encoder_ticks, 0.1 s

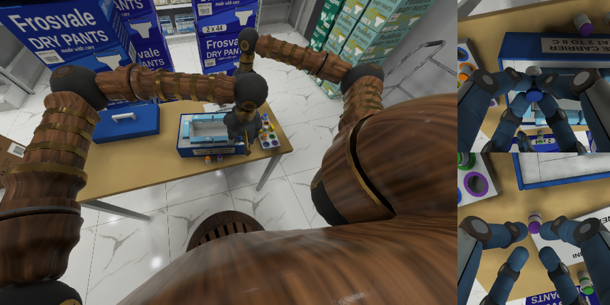R joints 57 82 -87 101 83 -95 25, 684 -333 99, -1 0 -100, 95 32 -1, 26, tips 0 -23 179, 23 0 179, 0 23 179, -23 0 179. L joints 0 90 -89 119 76 -95 57, 436 -203 157, 25 -6 -97, -46 87 -17, 16, tips 0 18 179, 17 0 179, 0 -18 179, -19 0 179. Torso joints 244. Base. Camera 100 -27 672, 47 -18 -87, -36 -93 0
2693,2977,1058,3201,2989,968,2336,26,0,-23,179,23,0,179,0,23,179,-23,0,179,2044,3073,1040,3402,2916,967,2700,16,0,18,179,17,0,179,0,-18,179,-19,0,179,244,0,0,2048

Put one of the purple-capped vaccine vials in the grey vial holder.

2696,2965,1048,3205,2970,984,2328,26,0,-23,179,23,0,179,0,22,179,-23,0,179,1975,3070,1037,3330,2905,972,2696,1,0,14,177,12,0,176,0,-11,175,-13,0,176,245,0,0,2048
